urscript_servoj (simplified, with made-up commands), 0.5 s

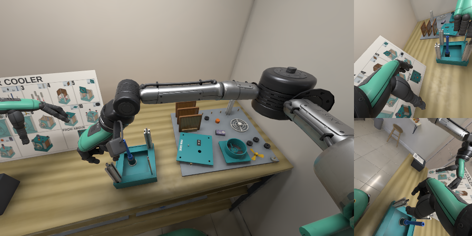R joints 86 22 -88 109 83 -54 -1, 351 127 181, 1 0 -100, 5 100 0, 21, tips 15 22 125, 15 72 125, 6 44 74, -10 41 65, -21 39 59. L joints 49 63 -35 87 100 -77 -35, 501 322 192, -13 -11 -98, -64 77 0, 96, tips 15 12 123, 21 -106 124, 4 -106 125, -13 -107 122, -28 -104 102. Torso joints 309. Base. Head -14 41. Camera 109 -20 548, 69 -18 -70, -23 -97 1
right: servoj([1.4959, 0.3895, -1.5405, 1.8986, 1.4402, -0.9411, -0.0146])
right: rq_move(199)
right: set_thumb([0.015, 0.022, 0.125])
right: set_index([0.015, 0.072, 0.125])
right: set_middle([0.006, 0.044, 0.074])
right: set_ring([-0.010, 0.041, 0.065])
right: set_little([-0.021, 0.039, 0.059])
left: servoj([0.8482, 1.1004, -0.6044, 1.5124, 1.7366, -1.3495, -0.6053])
left: rq_move(0)
left: set_thumb([0.015, 0.012, 0.123])
left: set_index([0.021, -0.106, 0.124])
left: set_middle([0.004, -0.106, 0.125])
left: set_ring([-0.013, -0.107, 0.122])
left: set_little([-0.028, -0.104, 0.102])
set_torso([0.309])
set_base([0.000, 0.000, 0.0000])
set_head([-0.2365, 0.7192])

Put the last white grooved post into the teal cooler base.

right: servoj([1.5676, 0.5623, -1.5024, 1.9559, 1.4265, -1.0110, 0.1098])
right: rq_move(197)
right: set_thumb([0.015, 0.021, 0.125])
right: set_index([0.015, 0.073, 0.125])
right: set_ring([-0.010, 0.040, 0.065])
left: servoj([0.8490, 1.1002, -0.6044, 1.5125, 1.7363, -1.3499, -0.6047])
set_base([0.000, 0.000, -0.0001])
set_head([-0.2348, 0.7188])
